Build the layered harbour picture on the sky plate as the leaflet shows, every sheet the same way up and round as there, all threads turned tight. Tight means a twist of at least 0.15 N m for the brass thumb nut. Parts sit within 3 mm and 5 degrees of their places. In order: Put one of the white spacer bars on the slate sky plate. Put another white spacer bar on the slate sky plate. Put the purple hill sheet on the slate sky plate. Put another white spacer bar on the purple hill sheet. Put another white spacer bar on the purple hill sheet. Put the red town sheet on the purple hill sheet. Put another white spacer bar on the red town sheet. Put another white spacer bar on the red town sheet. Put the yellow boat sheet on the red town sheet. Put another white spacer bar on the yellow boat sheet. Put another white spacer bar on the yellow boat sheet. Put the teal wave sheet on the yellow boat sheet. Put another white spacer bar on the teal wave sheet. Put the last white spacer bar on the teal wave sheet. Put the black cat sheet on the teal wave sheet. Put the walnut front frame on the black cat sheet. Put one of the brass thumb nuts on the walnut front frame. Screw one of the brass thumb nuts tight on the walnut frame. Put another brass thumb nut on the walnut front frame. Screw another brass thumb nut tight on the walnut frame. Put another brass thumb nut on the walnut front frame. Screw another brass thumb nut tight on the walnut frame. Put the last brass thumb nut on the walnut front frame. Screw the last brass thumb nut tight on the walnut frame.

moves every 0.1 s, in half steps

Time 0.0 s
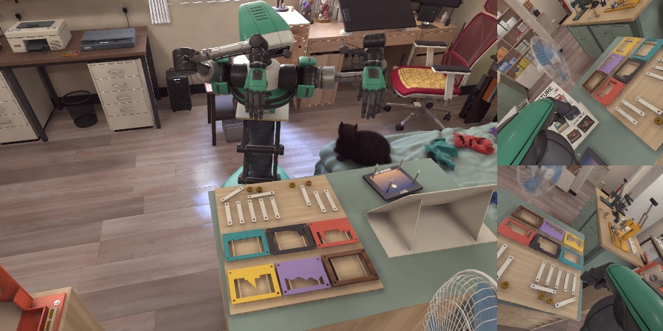C542 R509648500500600500492500400096t515488623i521606624m504606625r487607622l472604602e434626552 L600644495500600500508500600096t515512623i521394624m504394625r487393622l472396602e637650573

hold
R500492502 L500492502e499506492
R500476504e504498494 L498476504e492510474
R500466504498500500500e505494492 L498468504e487510463
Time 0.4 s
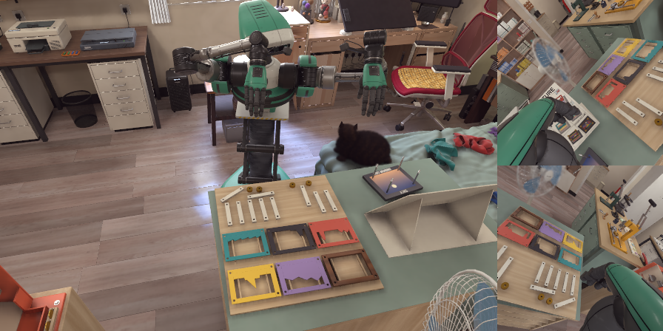C542 R509646500500600500492500400096t515488623i521606624m504606625r487607622l472604602e434626552 L600642495500600500508500600096t515512623i521394624m504394625r487393622l472396602e637651570

R498474500500500500500e505494492 L500474500500500500500e481516459
R500490498e504500494 L500490496e479526457
R500504496e504508494 Le484526471
R500506496 L500506496502500500500
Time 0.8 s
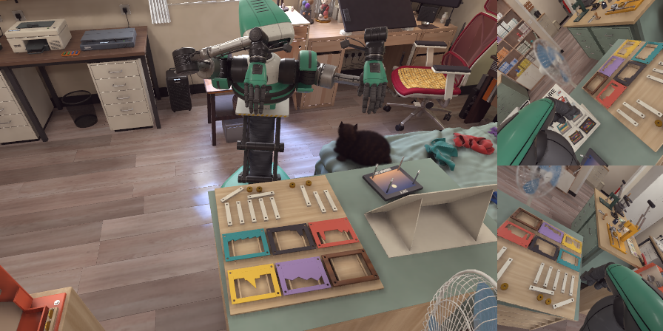C542 R509643500500600500492500400096t515488623i521606624m504606625r487607622l472604602e435626551 L600639495500600500508500600096t515512623i521394624m504394625r487393622l472396602e633655563

hold
hold
hold
Lr500501500
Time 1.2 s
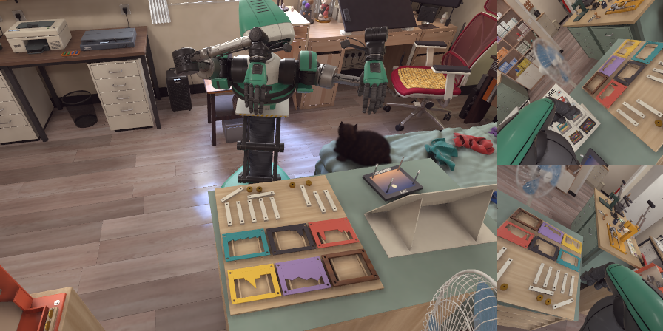C542 R509643500500600500492500400096t515488623i521606624m504606625r487607622l472604602e435626551 L600639495500600500508500600096t515512623i521394624m504394625r487393622l472396602e633655562

Li501500500m501500500r500518501l500505503
Li502500500r500547490l503533506
Li502500500m502500500r502563461l507560489
L500498502r503544450l507557460
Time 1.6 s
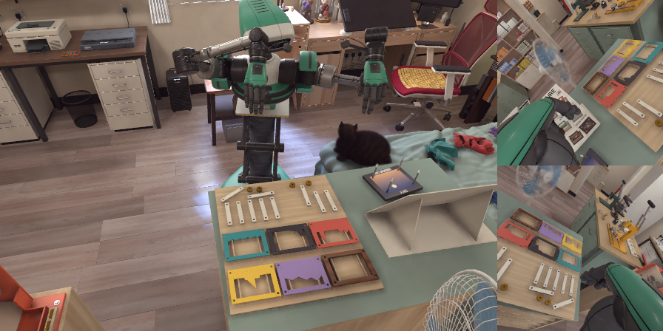C542 R509643500500600500492500400096t515488623i521606624m504606625r487607622l472604602e435626551 L600639494500600500508500600096t515512623i523395624m506394625r489453598l477445601e633655562

Lr502518458l502530455
Ll501506471
hold
L500500500t500498501i501505501m500502500r500500497l501499495
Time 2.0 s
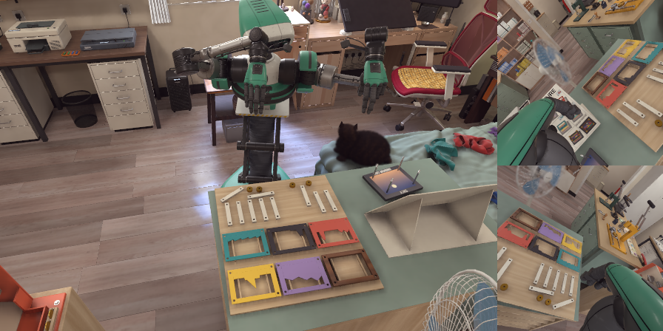C542 R509643500500600500492500400096t515488623i521606624m504606625r487607622l472604602e435626551 L600639495500600500508500600096t515512623i523395624m506394625r490460568l478462563e633655562

R490502503500502500500 L496508498500504500500t500493501i501511501m500508500
R478504508500504500500 L488518495500510500500t500489501i500514501m500512500
R457504517500508500500e464492523 L475538486500520500500t500487501i500512500m500512500
R438504527500512500500e446488536 L464558479500530500500t500488500i500511500m500512500
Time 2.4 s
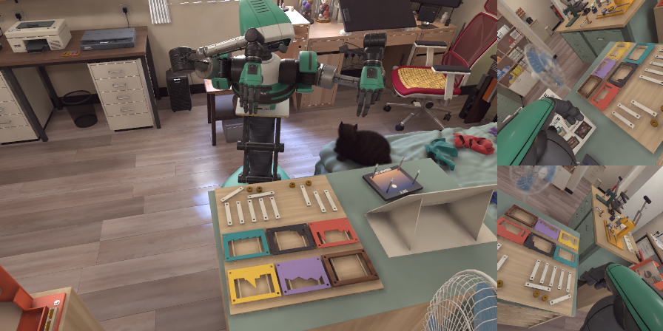C542 R503644502500600500488500401096t515488623i521606624m504606625r487607622l472604602e431626553 L597645492500600501518500598075t515499625i524411626m506407625r490460566l479461560e633657563

R421506538500514500500e433496543 L454580471500540500500t500488500i500511500m500512500
R411508543500516500500e430496553 L446592468498546500500t500488500i500512500m500512500
R405508545502518500500e426500561 L439598466498550502500t500488500i500512500m500512500
R403508545502518500500 L439600464500550502500t500489500i500512500m500512500
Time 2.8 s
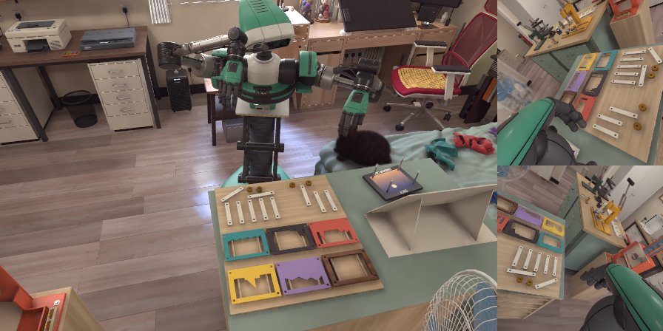C542 R487645510501600500478500402096t515488623i521606624m504606625r487607622l472604602e416625564 L587661487500600500546500589050t515487625i524424626m506420625r490460566l479461559e634664564

R403508545502518500500 L439600462500550500500t500490500i500506500m500512500
R403508543502518502500 L439602462498550500500t500491500i500506500m500505500
R403508543500518502500 L439600464498550500500t500497500m500505500
R405508545500518502500 L441600464500550500500t500496500m500503500
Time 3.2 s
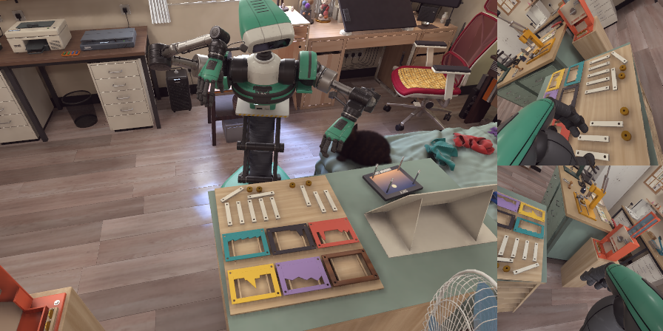C542 R467647518501600500466500406096t515488623i521606624m504606625r487607622l472604602e403631576 L575682479500600500574500567030t515476625i524432626m506430625r490460566l479461559e629672558

R403508547502518502500 L441600464500550500500t500498499i500502499m500502499
R403508545502518502500 L441598464498550502500t501489497i499506498m500505498r500500498l500500499
R403508543502518500500 L441598466498550500500t500499500i500501500m500501500r500499500l500501500
R405508545502518500500 L444592468498548500500t500493499i500503500m500504500r500500499l500500499
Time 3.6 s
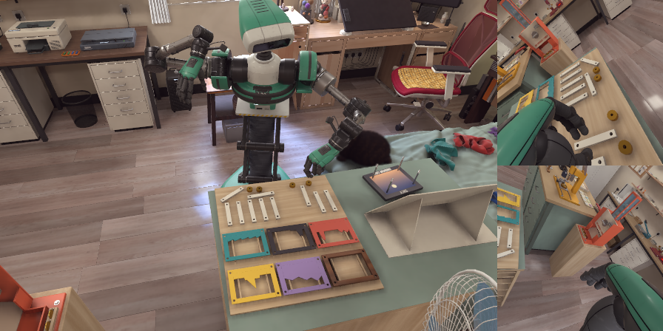C542 R444649529501600500452500412096t515488623i521606624m504606625r487607622l472604602e393640590 L561706471500600501595500532020t516471623i523436625m506435625r490460565l479461559e618681549

R405510545500516502500 L452582473498540500500t501488497i499505499m500506498r500500497l500500497
R405510545500516502500 L464568479498528500500t499502501i500498501m500499501r500500501l500500501
R405508545502518500500 L481548487498516500500t499507502m500496501e475506486
R409508545502518500500 L494532494r500500502l500500502
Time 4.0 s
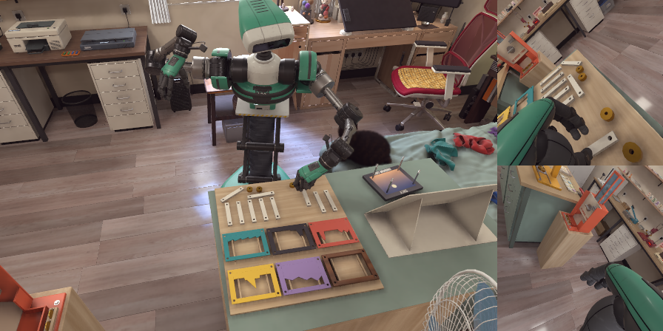C542 R424651538501600500442501419096t515488623i521606624m504606625r487607622l472604602e388650606 L555719467500600500599500514021t515471624i523435626m506435625r490460566l478461560e608685543

R440504530500512502500 L500516498498502500500i500498500
R477502514 L500508502
hold
hold
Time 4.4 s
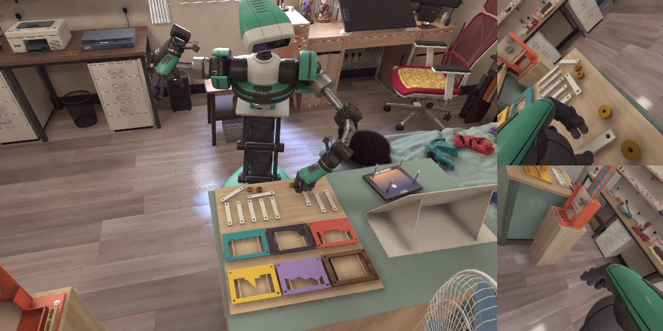C542 R419652541500600500439500421096t515488623i521606624m504606625r487607622l472604602e388654612 L555721467500600500599500513024t515473625i523434626m506433625r490460566l478461560e608685543

hold
hold
hold
L500496502
hold
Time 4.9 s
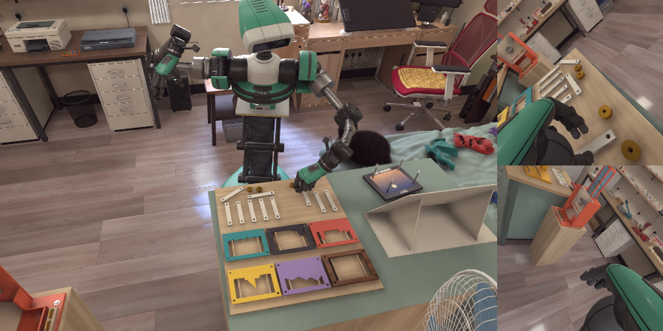C542 R419652541500600500439500421096t515488623i521606624m504606625r487607622l472604602e388654612 L555721467500600500599500514024t515473625i523434626m506433625r490460566l478461560e608685543

L500498500
hold
hold
R461504517500508500500 L500506502
R424508536500514500500 L502512502
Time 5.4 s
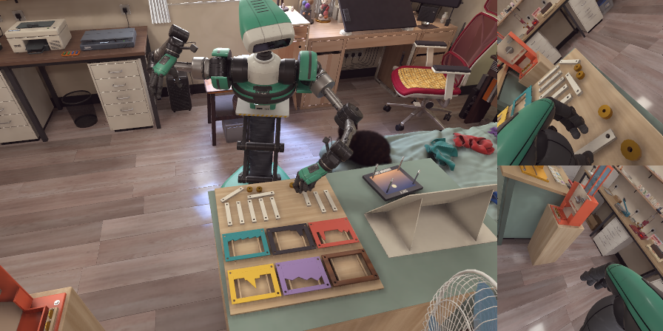C542 R414653542500600500436500423096t515488623i521606624m504606625r487607622l472604602e388655613 L555722467500600500599500514024t515473625i523434626m506433625r490460566l478461560e608685543

R413508542500516500500 L502518502
R426506537500514500500 L502518502
R448504526500510500500 L502520502
R467504514500506500500 L502516500
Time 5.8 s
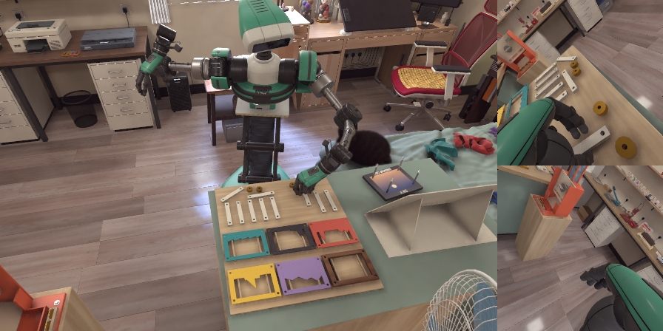C542 R400654549501600500430500429096t515488623i521606624m504606625r487607622l472604602e388661624 L555725467500600500599500514024t515473625i523434626m506433625r490460566l478461560e608687544

R484502507
L500502500
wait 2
L500500500
hold
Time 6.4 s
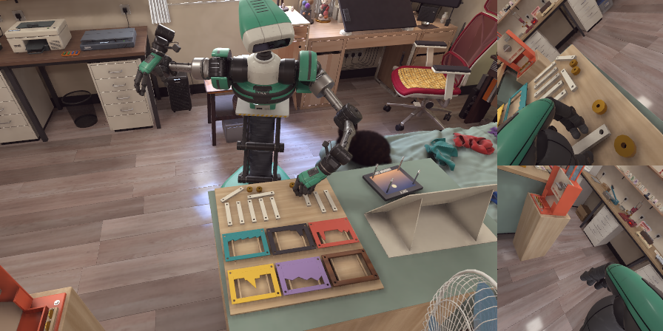C542 R399654550500600500429500429096t515488623i521606624m504606625r487607622l472604602e389662625 L555726467500600500599500514024t515473625i523434626m506433625r490460566l478461560e608687544

hold
L500502500
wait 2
Lt500493500i500506500m500505500
hold
Li500506500m500505500
Lt500497499i500502499
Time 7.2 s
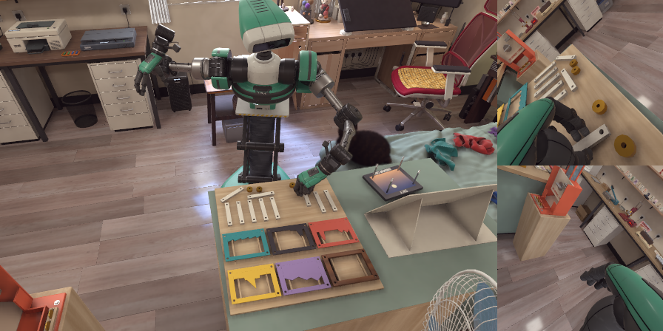C542 R399654550500600500429500429096t515488623i521606624m504606625r487607622l472604602e389662625 L555726467500600500599500514015t515469625i523439626m506438625r490460566l478461560e608687544

Lt501494498i500503499m500501499
Lt501489497i500504499m500503499r500500497l501500497
Lt501487496i499506498m500504498
Lr500500497
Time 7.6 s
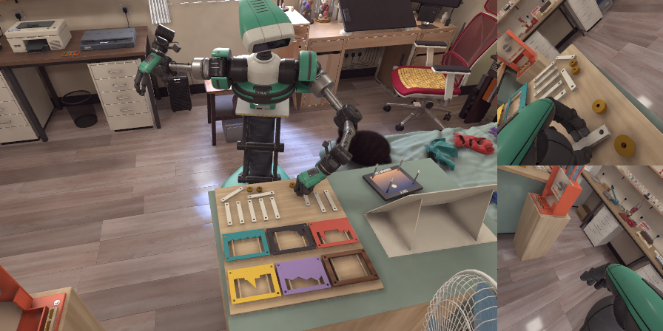C542 R399654550500600500429500429096t515488623i521606624m504606625r487607622l472604602e389662625 L555726467500600500599500514012t515467624i524440625m506439625r490460564l479461558e608687544

Lt501489497m500505498r500500497l501499497
hold
Lr500500497
Lr500500497l500500498
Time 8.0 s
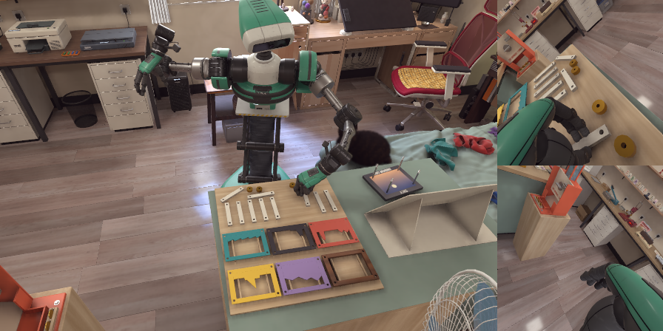C542 R399654550500600500429500429096t515488623i521606624m504606625r487607622l472604602e389662625 L555726467500600500599500514012t515466624i523440625m506439625r490460560l479460555e608687544

hold
L500494500r500499497l500500498
L502482500
L510458501500498500500
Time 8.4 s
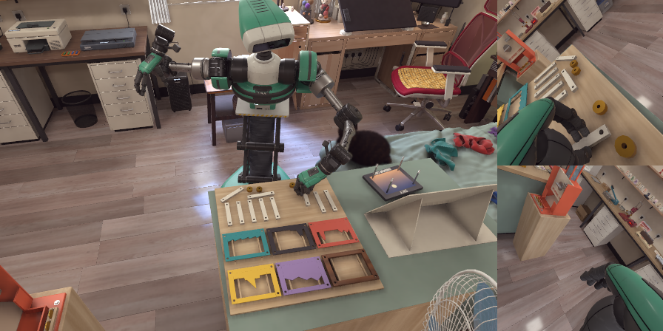C542 R399654550500600500429500429096t515488623i521606624m504606625r487607622l472604602e389662625 L555725467500600500599500514012t515466624i523440625m506439625r490459557l479460552e608687544

L522432504t502489497r499499499l500499499
L547416509500496500500
L575414515500494500500
L597422517500492500500r500498499l500499499
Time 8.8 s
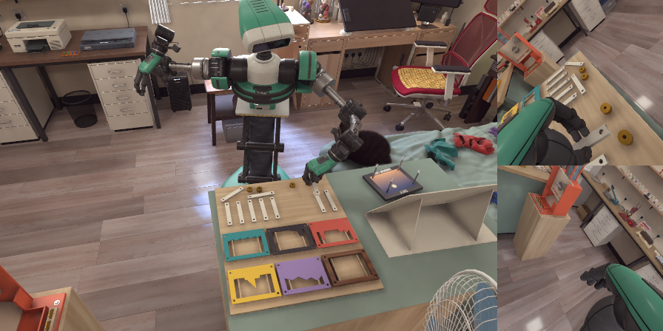C542 R398654550500600500429500429096t515488623i521606624m504606625r487607622l472604602e389662625 L564709469500600499599500516012t515466624i523440625m506439625r490458556l478459551e614681545

L612436518502490500500
L620452519502490500500e551470536
L624468521502490500500
L626484523502490500500
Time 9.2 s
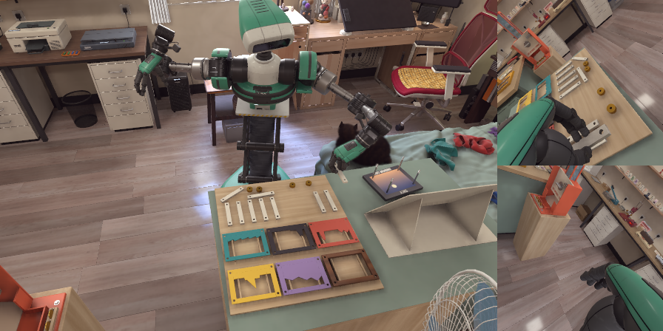C542 R399654550500600500429500429096t515488623i521606624m504606625r487607622l472604602e389662625 L589699473500600500597500524012t515466624i523440625m506439625r490457556l478458551e624675553

L628496523500490500500
L628500523500488500500
L628502523500488500500
L620502521502490500500
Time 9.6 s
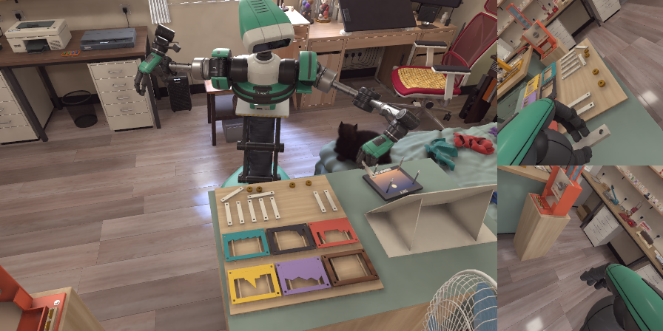C542 R399654550500600500429500429096t515488623i521606624m504606625r487607622l472604602e389662625 L615698478499600500595501531012t515466624i523440625m506439625r490457556l478458551e631673560

L608502518502492498500
L579508512500494498500
L545518507500496498500
L516520503
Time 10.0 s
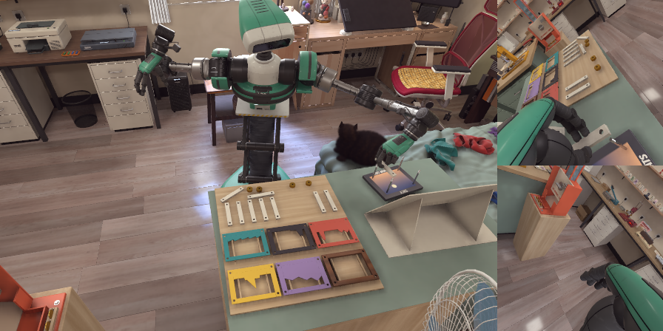C542 R399654550500600500429500429096t515488623i521606624m504606625r487607622l472604602e389662625 L633700481500600500593500536012t515466624i523440625m506439625r490457556l478458551e632671562

hold
hold
L500498500
hold
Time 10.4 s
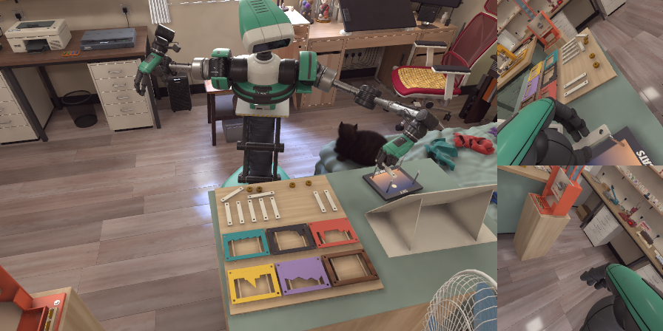C542 R399654550500600500429500429096t515488623i521606624m504606625r487607622l472604602e389662625 L633701481500600500593500536012t515466624i523440625m506439625r490457556l478458551e632671562

L500502500
L500504500498498500500
L500506502498496500500e509496513
L500508504498496500500
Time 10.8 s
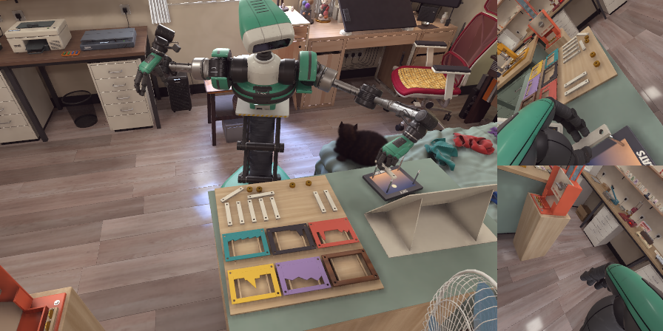C542 R399654549500600500429500429096t515488623i521606624m504606625r487607622l472604602e389662625 L633702481500600499593500538012t515466624i523440625m506439625r490457556l478458551e633671563

L502506502498496500500
hold
hold
hold
L500504502
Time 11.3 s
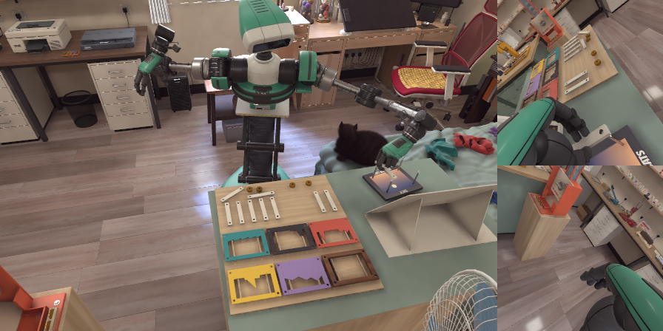C542 R399654550500600500429500429096t515488623i521606624m504606625r487607622l472604602e389662625 L633703481500600499592500539012t515466624i523440625m506439625r490457556l478458551e634671565

L500510502
L500512502
L500510500
L500506500
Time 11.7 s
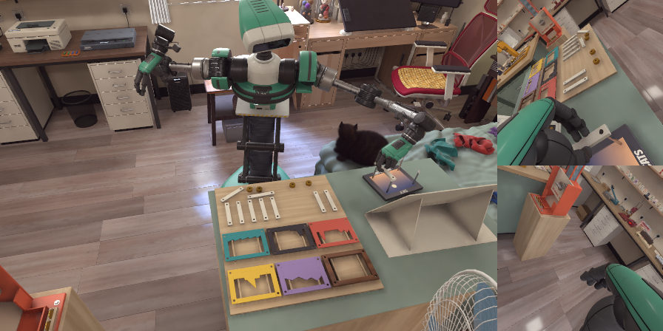C542 R399654550500600500429500429096t515488623i521606624m504606625r487607622l472604602e389662625 L633705481500600499592500539012t515466624i523440625m506439625r490457556l478458551e634672565

hold
hold
hold
L500500500
L500504500
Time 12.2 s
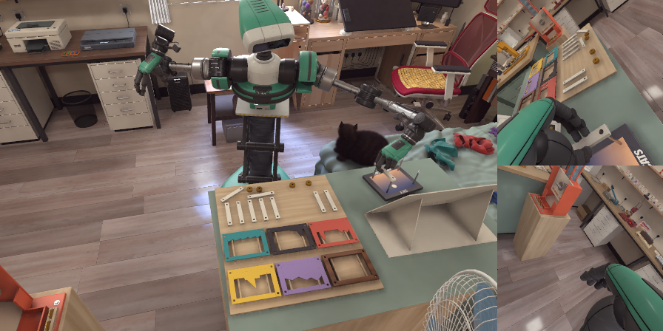C542 R399654550500600500429500429096t515488623i521606624m504606625r487607622l472604602e389662625 L633706481500600498592500539012t515466624i523440625m506439625r490457556l478458551e634672565

L500518500
L500532500
L500540502
L500540500
